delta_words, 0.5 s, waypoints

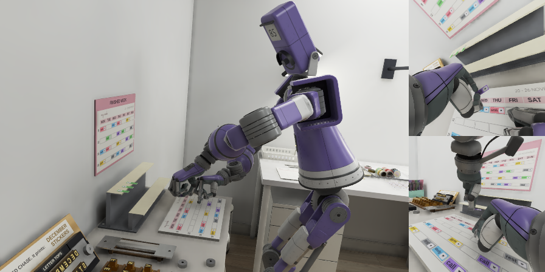R 19 480 1078, -31 72 -62, -86 -49 -13, 0, tips 21 44 80, 17 47 124, 6 43 74, -10 40 66. L -51 452 1025, -5 100 -6, 94 7 35, 0, tips 18 -34 106, 19 -55 108, 6 -44 68, -10 -41 61. Base. Camera 519, 2 21 98, 100 -8 0

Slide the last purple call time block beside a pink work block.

R down 1t500500500i499501500m500500500r500500500 L right 55 down 47 away 2 cw 28 tipright 1 close 1t500499499i500502499m500500500r500500501 B500500500
